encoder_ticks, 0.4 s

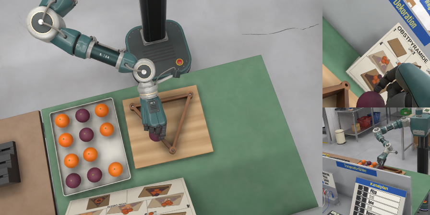R joints 70 49 -90 104 10 -59 76, 647 -161 118, 41 -14 -90, 91 8 40, 26, tips 16 19 124, 16 74 125, 6 45 62, -10 42 56, -22 42 51. Torso joints 766. Base. Camera 813 -193 1100, -24 6 -97, 25 97 0
2847,2602,1018,3235,2161,1373,2913,26,16,19,124,16,74,125,6,45,62,-10,42,56,-22,42,51,766,0,0,2048

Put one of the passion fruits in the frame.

2827,2547,1010,3216,2132,1380,2919,11,16,29,122,17,63,123,6,44,62,-11,42,56,-21,42,51,766,0,0,2048
